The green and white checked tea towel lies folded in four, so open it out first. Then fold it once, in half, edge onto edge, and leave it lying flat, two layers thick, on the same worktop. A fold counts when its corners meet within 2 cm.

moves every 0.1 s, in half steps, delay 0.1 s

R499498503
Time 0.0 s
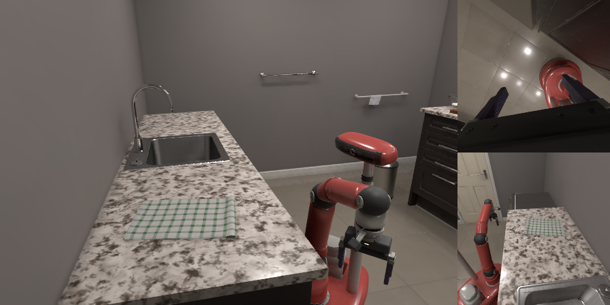C519 R594653419500600500417500556110e588631498

R499494503
R499482503e500484500
R499466503e500466500
R499452503e501456497
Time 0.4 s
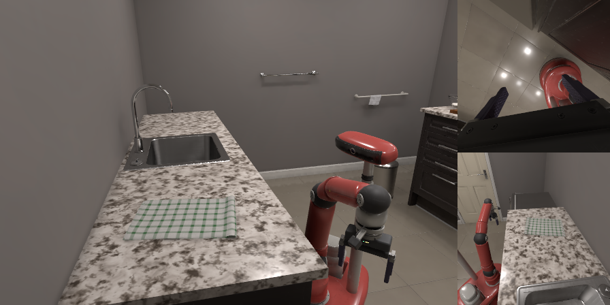C519 R594650419500600500417500556110e588630498

R499444503e500458493
R501448502e500458496
R500454500e501458497
R498458501e502458499
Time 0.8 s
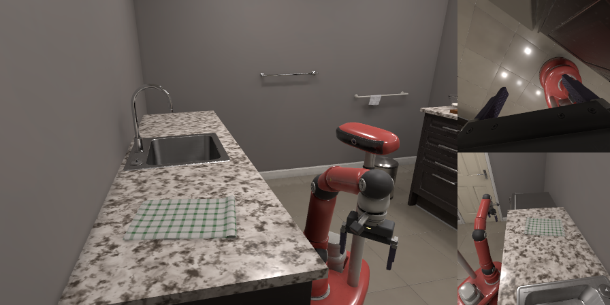C519 R594638419500600500417500556110e588618497

R499456503e500458500
R499456503e500458500
R499458503e500458500
R501466502e499458503
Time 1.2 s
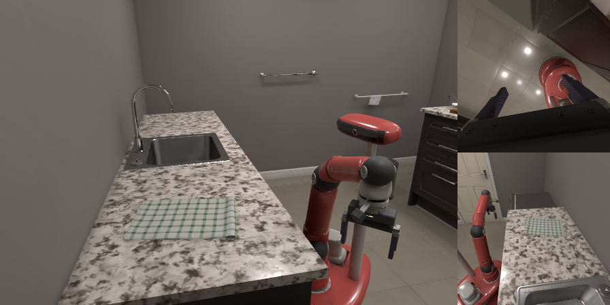C519 R594630419500600500417500556110e588612497

R499478503e500464507
hold
hold
hold
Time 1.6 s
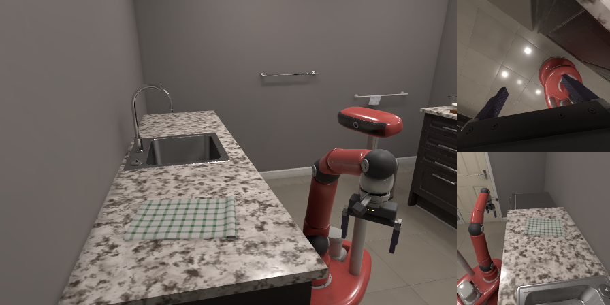C519 R594627419500600500417500556110e588604498

hold
hold
R483470499481508500497
R465444497463516498495
R451430501453522497500
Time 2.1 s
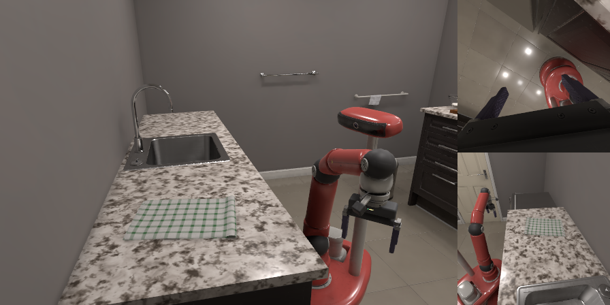C519 R592623418500600492419505559105e588604503

R446438501457520499497
R438450507469516503500
R427464516483512506500
R414476525491508508500
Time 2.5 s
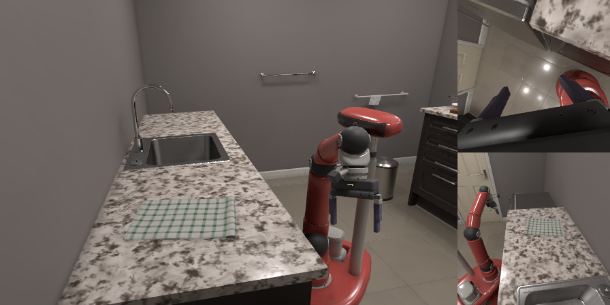C519 R579612419497594466427521565102e588603513

R404482531498506511496
R398486534500506512500
R398488534502506511497
R398488537502506511500
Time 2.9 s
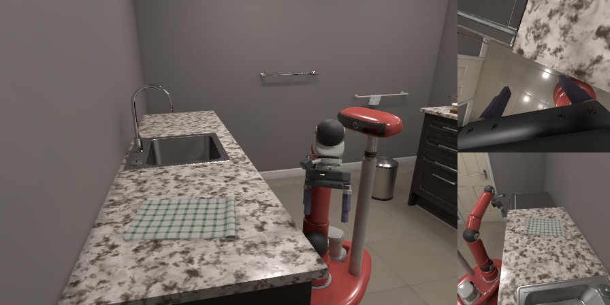C519 R559608425489593464429517568095e587603515

R397488536503504512500
R397488536503504512500
R397486536502506511496
R398488537500506512500
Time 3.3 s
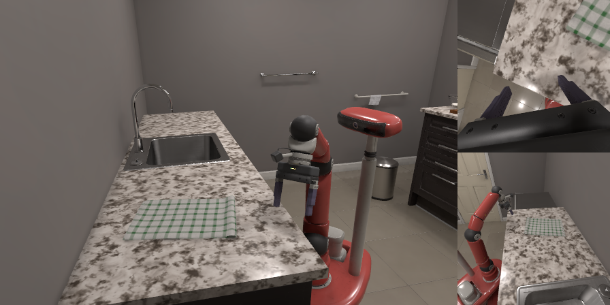C519 R538606432480592467430510571091e584603512

R397492536500506512500
R400498536502504511500
R398506534505504511500
R398514534506504510500
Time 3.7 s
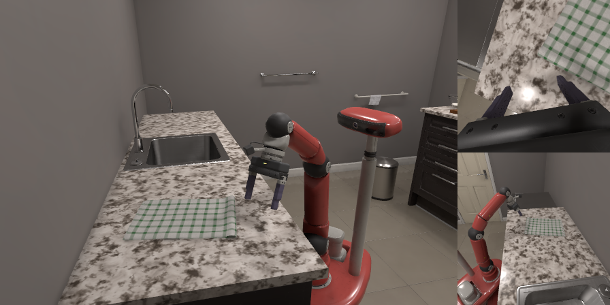C519 R519605438473591468432505573091e581604509

R398520534505502508500
R398522534505502508500
R400522533504502509500
R404522531504502509500
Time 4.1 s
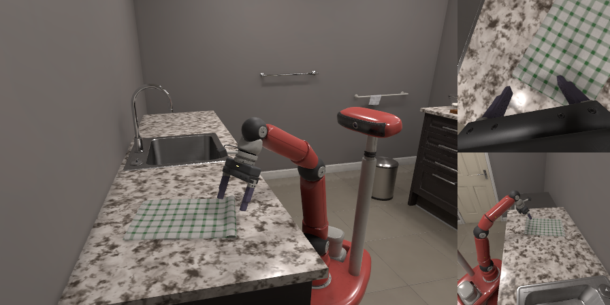C519 R495609446466590473433497574091e573605502

R405522530504502509500
R407524526497502507500
R410526522488500503500
R412524519482498502500
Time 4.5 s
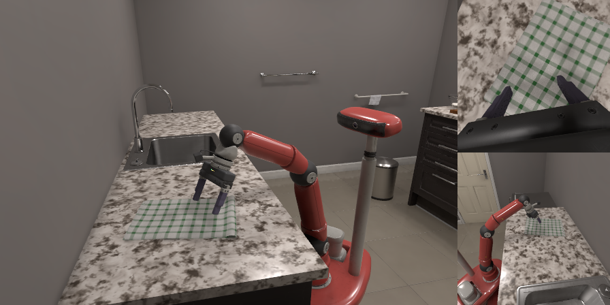C519 R477614450462589474434493575091e566607499

R420522516483496504500
R452514510489498502500
R484504505
hold
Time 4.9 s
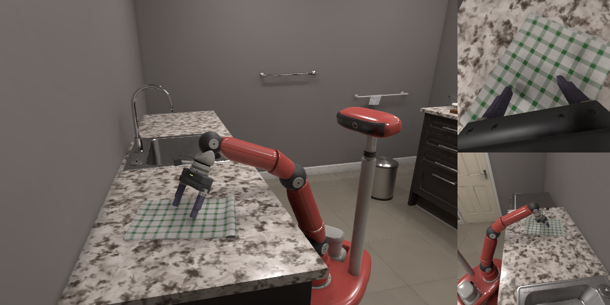C519 R461619453462585464433500574091e557610498

hold
hold
hold
R503496501
R504496502
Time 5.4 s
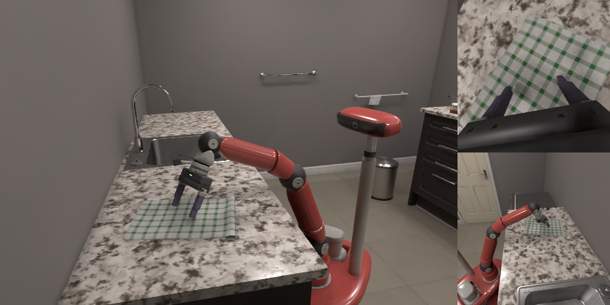C519 R461619453461585464433501574091e557610498

hold
hold
hold
R501502502
R501506502
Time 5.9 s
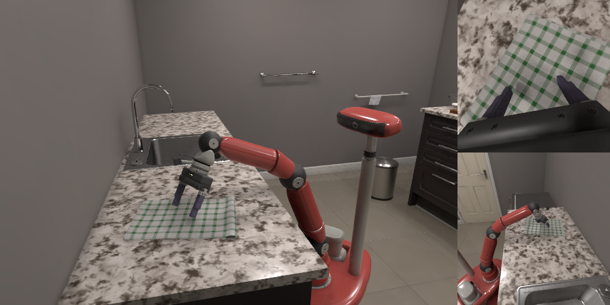C519 R462619453461585464433500574091e557610498

R503508501
R503510501
R501510502
R501510502
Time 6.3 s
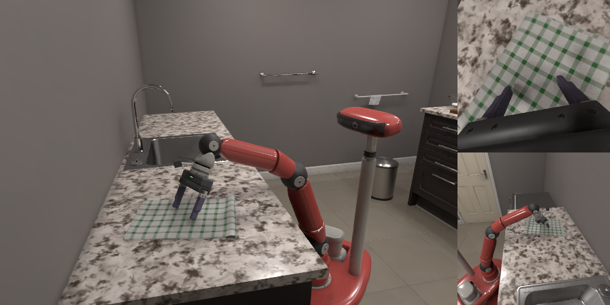C519 R462621453461585464433500574091e559609499

R501510502
R502510499
R502510499
R501510502
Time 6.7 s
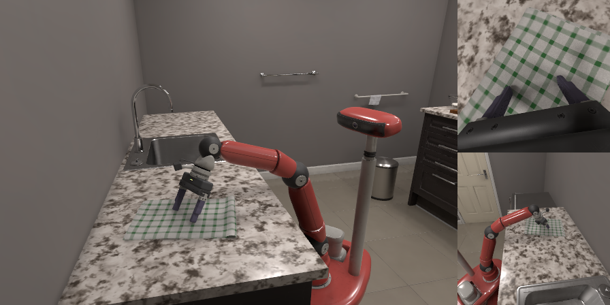C519 R462623453461585464433500574091e560609500

R501498502500500500497
R500498500500500500496
hold
hold
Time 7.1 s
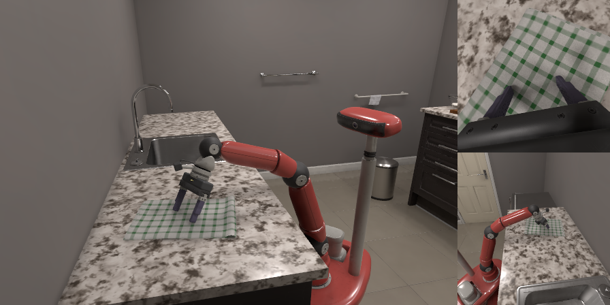C519 R462623453461585464433500574087e560609500

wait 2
R501502502500500500503
R502502506501502497500
R503504519506510491500
R506504534512520485500
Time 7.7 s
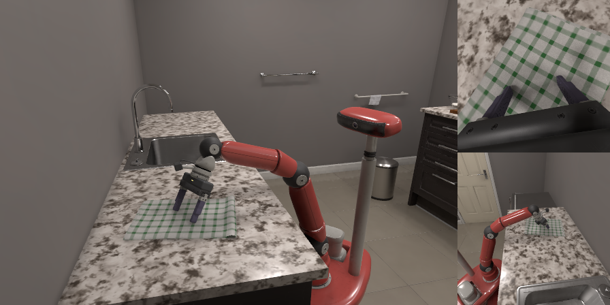C519 R462623454461585465434501575090e560609499

R507504548514526481500
R510504556512530482500
R511504562509534485500
R516504566507536486500
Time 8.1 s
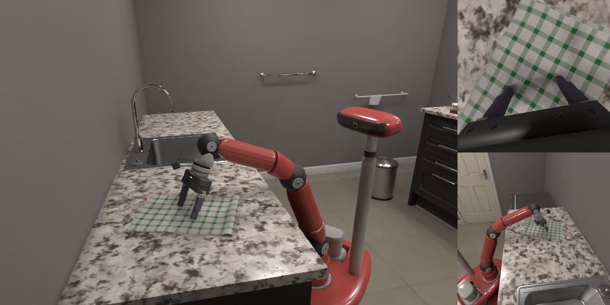C519 R463623462465591478446500584090e557610498

R519504566507536486500
R522504567506536487500
R524502568504536488500
R527502571502536489500
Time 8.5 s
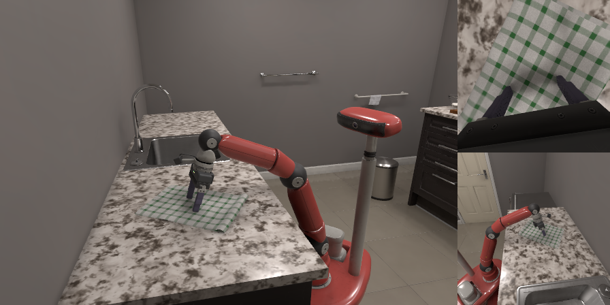C519 R467624477471595491472500596090e559609500

R529504571502538489500
R535502573502538492500
R537502572502538492500
R540502574500538493500
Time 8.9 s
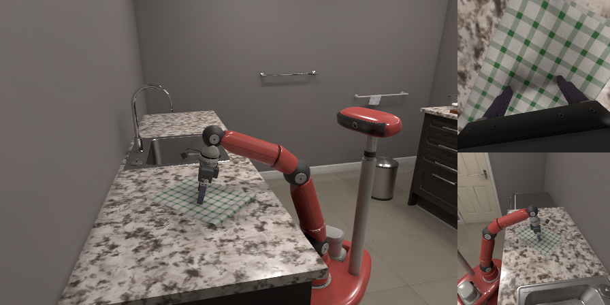C519 R473624491476597500498500600090e565607505

R542502576498538494500
R547502577500538496500
R549502576501538497500
R551502576501538497500
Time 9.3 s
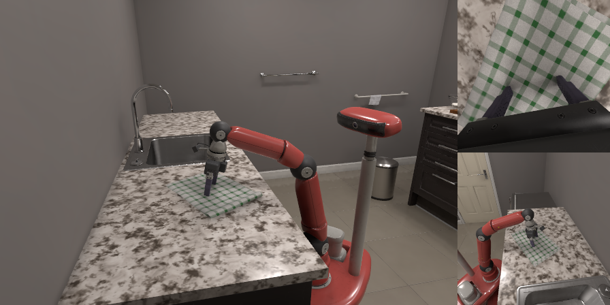C519 R481624504479598504522500598090e570605509

R554502577501538497500
R557502577501538497500
R560502575499536498500
R557502570499534498500
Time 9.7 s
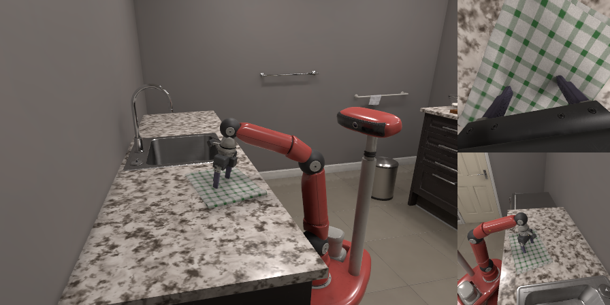C519 R491624519483598509547500588090e580603518

R536502546501522497500
R514498517502508499496
R501484502498502504500
R500466500493500507492
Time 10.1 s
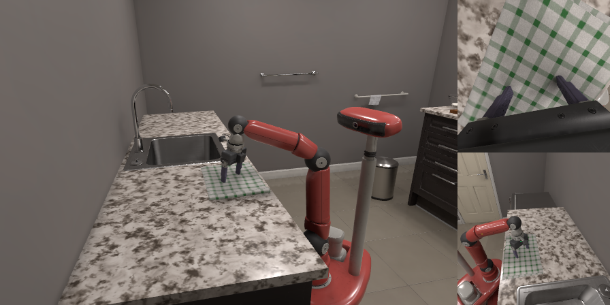C519 R499623529485598512560500580086e587603523

R501458502490498511494
R498462501488498515500
R501476502
hold
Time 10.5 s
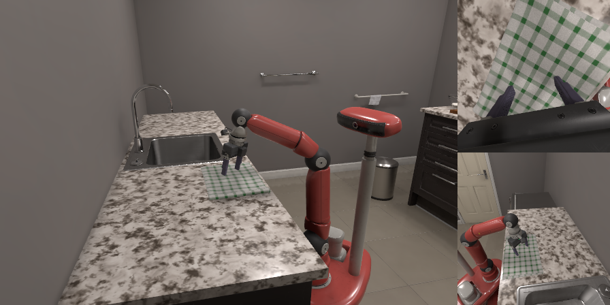C519 R499616529478597505560510580080e587603523

hold
hold
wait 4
R497500499
hold
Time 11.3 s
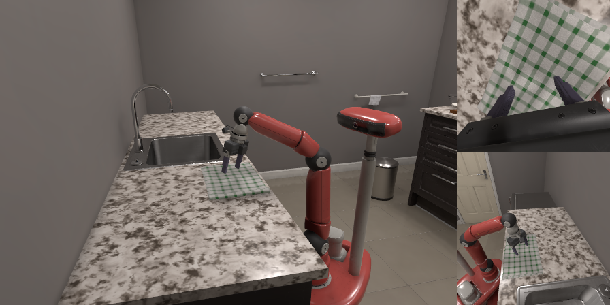C519 R499615529476597504559511580080e588603524

hold
R500500500
hold
R498500504501496502475
R495496529508478502500
R490494559514458503472
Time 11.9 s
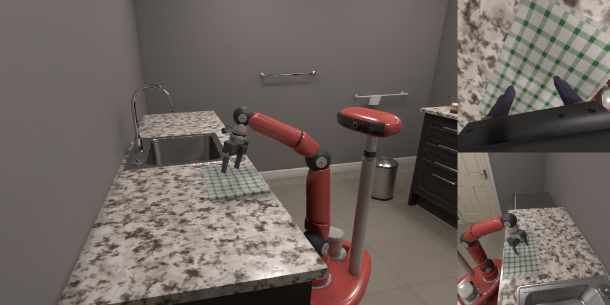C519 R499615530476597504557511581064e587603524

R488494574513448506500
R489496579508446509493
R489498583504444509500
R490502585502444511492
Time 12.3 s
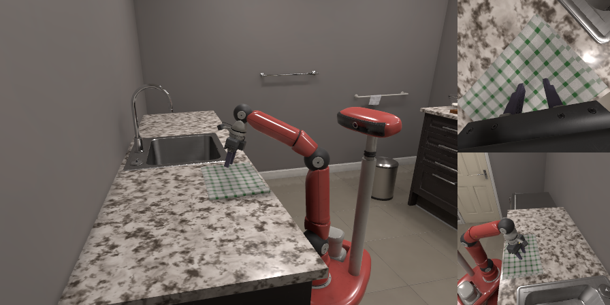C519 R496614545470595501523506597037e585603523

R489508583502444511500
R490514573501448509500
R483526551495462496500
R481534529489480483500
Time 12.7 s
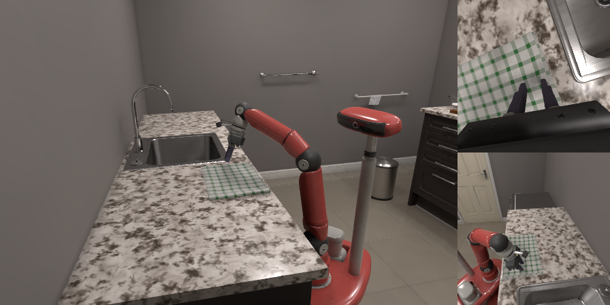C519 R494617562466593489485506599029e568605519

R484528513492494484500
hold
hold
hold
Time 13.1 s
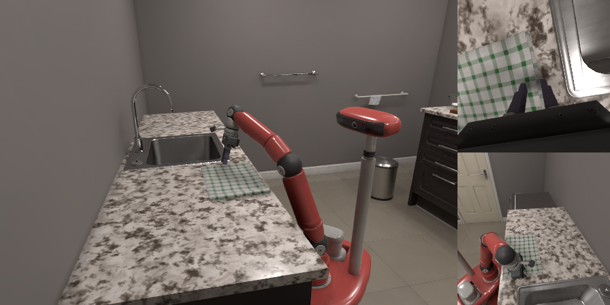C519 R491621564475595483481513597029e559608519

R500500500500500500500
hold
R501500497
R501504494
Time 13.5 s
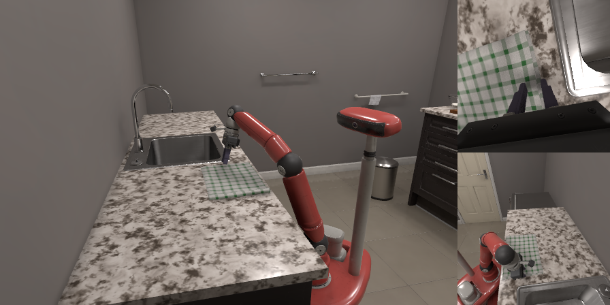C519 R492621565475595483481513597029e559608519

R503506493
R502508496
R502510499
R502512499
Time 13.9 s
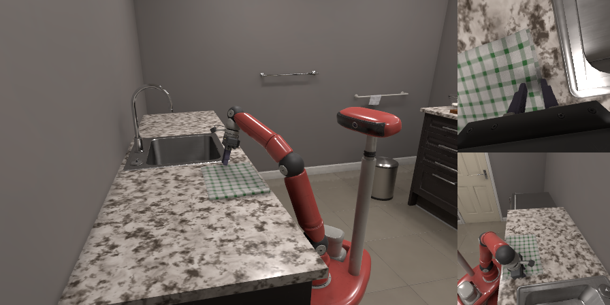C519 R492623564475595483481513597029e560607519

R502510499
R500498500
R500498500
hold
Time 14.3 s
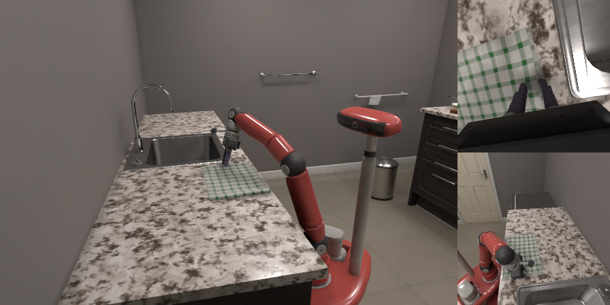C519 R492623564475595483481512597029e561607519

hold
hold
hold
R501500497500500500471
R501502497
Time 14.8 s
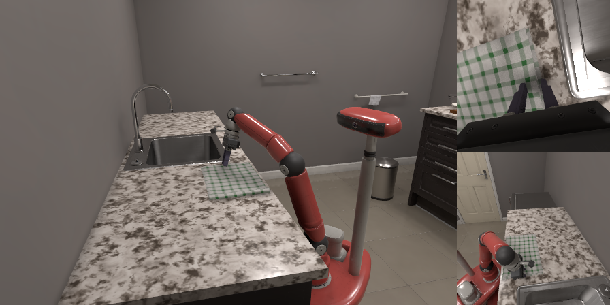C519 R492623564475595483481512597029e561607519

hold
R502502499
hold
R500506500503500498500
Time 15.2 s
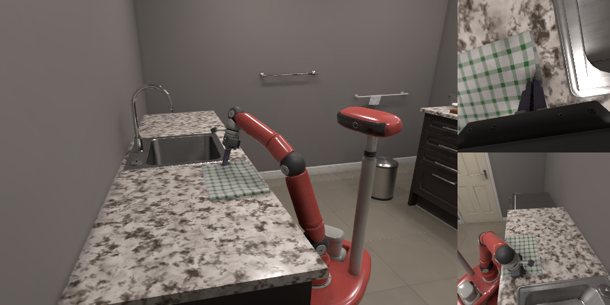C519 R492623563474595483481513597003e561607519

R500494496515502497500
R501478490528504499500
R503466486535504499500
R503460486533504500500
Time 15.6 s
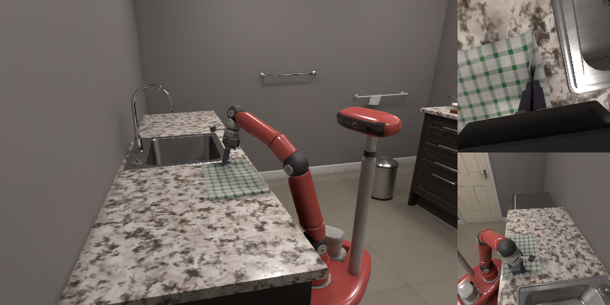C519 R492620562475597496483500599002e564606517

R502472492522502500500
hold
R501498502503500501500
hold
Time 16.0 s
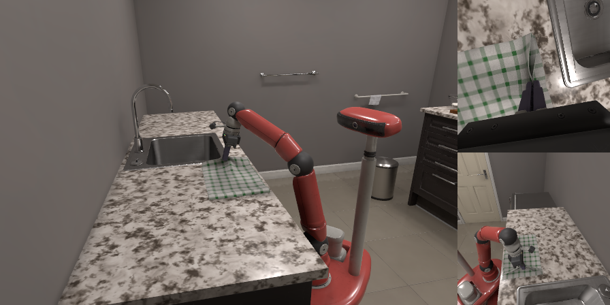C519 R492615561475596508484487598002e568605515

hold
R503494493499500503500
R509468470502500511500
R515438445505500523500
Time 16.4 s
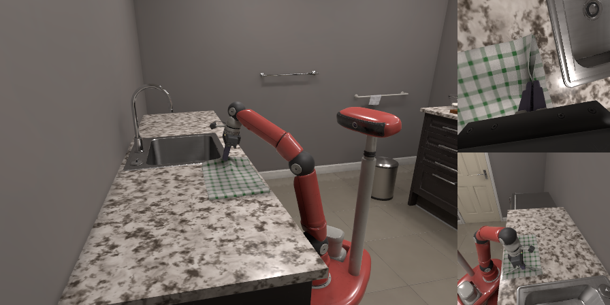C519 R492614560474596509484487598002e570605516

R519422433507500529500
R519420433505498530500
R518420431505498530500
R517426434504500528500
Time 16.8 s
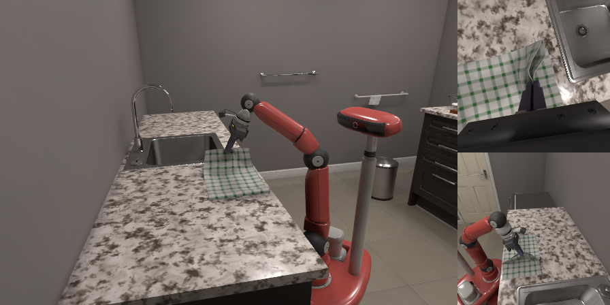C519 R497596544452587513488479597002e588604528

R512452459502500518500
hold
R497500499
hold
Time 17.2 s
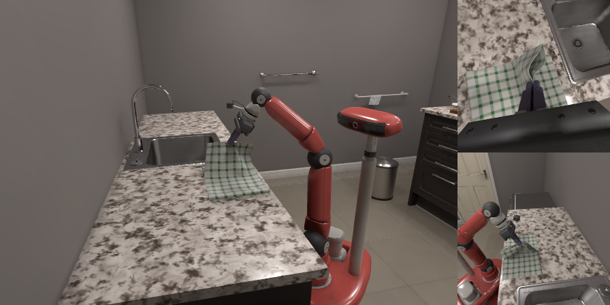C519 R498590539445583513489477597002e591604530

hold
hold
R499500498
hold
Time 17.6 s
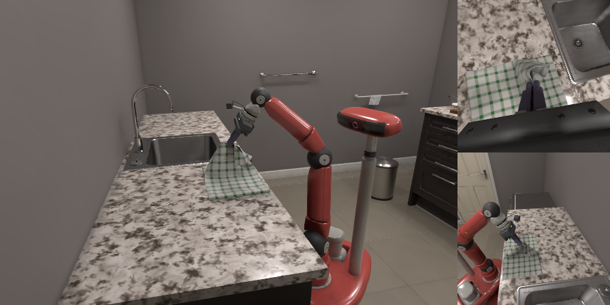C519 R498590539446583513489477597002e591604530

R499500498
hold
hold
hold
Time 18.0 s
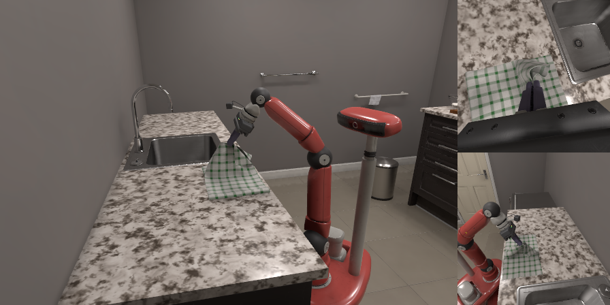C519 R498590539446583513489477597002e591604530

hold
hold
hold
hold
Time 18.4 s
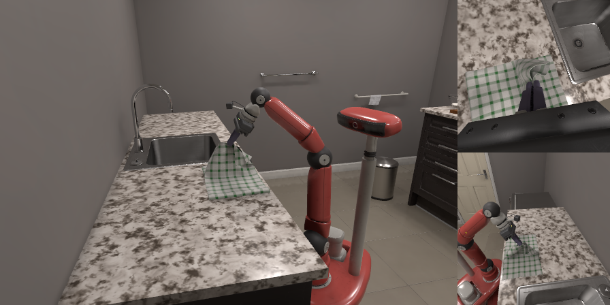C519 R498590539446583513489477597002e591604530

hold
hold
hold
hold
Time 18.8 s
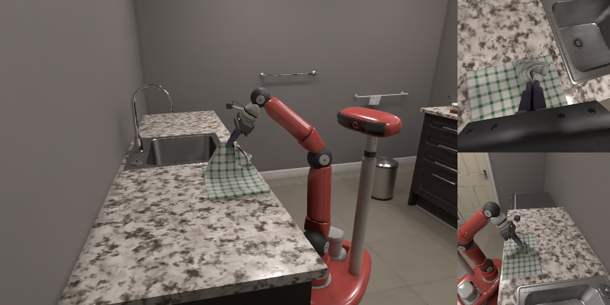C519 R498590539446583513489477597002e591604530

hold
hold
hold
hold
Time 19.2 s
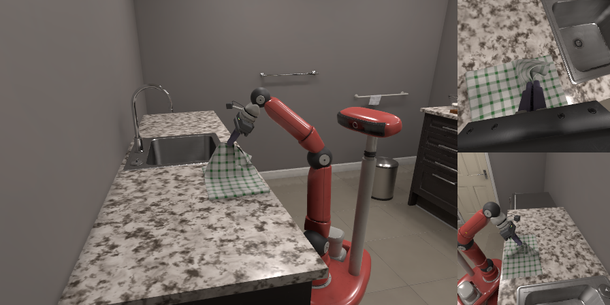C519 R498590539446583513489477597002e591604530

hold
R505476463495498510500
R513450428487494520500
R520436409484492527500
R518438410484492527500
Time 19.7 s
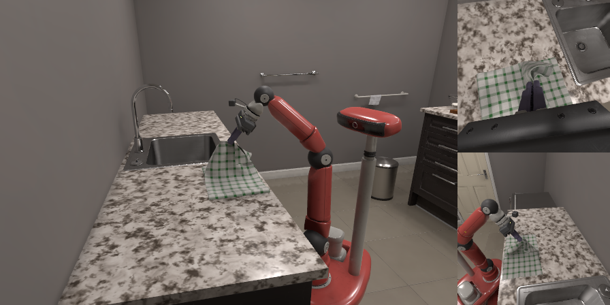C519 R500584529438578507489482598002e593604531

R518442410483492525500
R517446408482492524500
R518456405479490516500
R519468400477488508500
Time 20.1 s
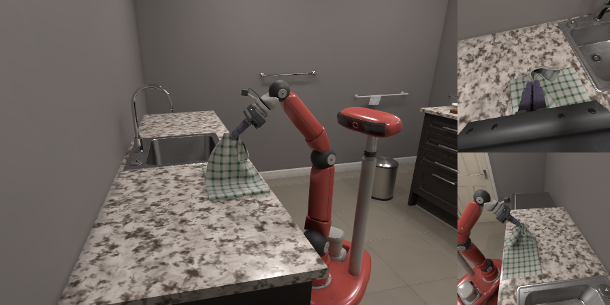C519 R504572510425566494486492599002e595604530

R518480395474486500500
R520488394472486497500
R519496393471486495500
R518504395472486494500
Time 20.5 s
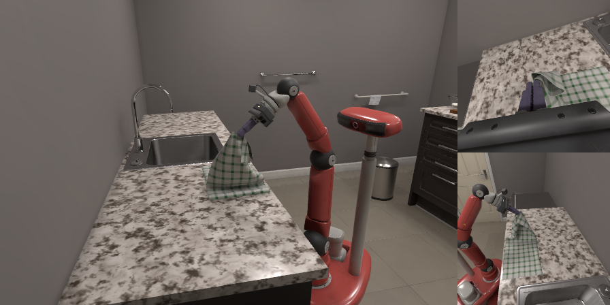C519 R508568491426563478478508597002e593604527

R519516400480488487500
R518530403487490480500
R518544403494490475500
R518550405495490474500
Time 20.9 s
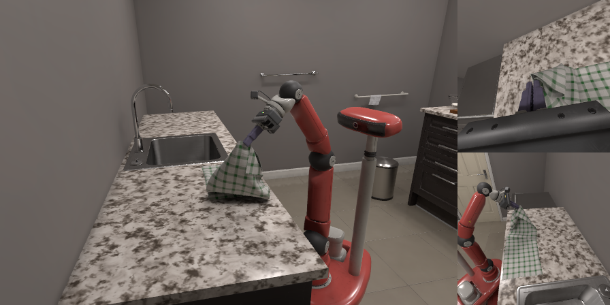C519 R513571470434565462472525593002e591603524

R519552407496490472500
R517552408497492473500
R516558411501494476500
R516564418508496478500
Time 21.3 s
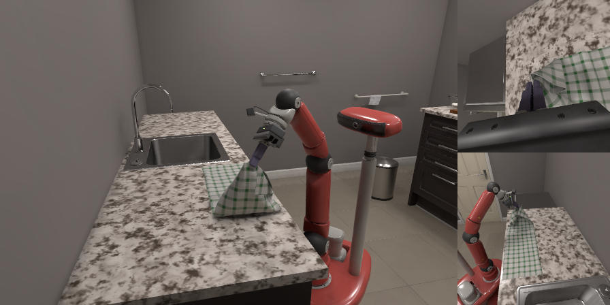C519 R517582449450575457471532590002e586603516

R516570425516498480500
R516576428522502483500
R514580429525502487500
R515580431525502487500
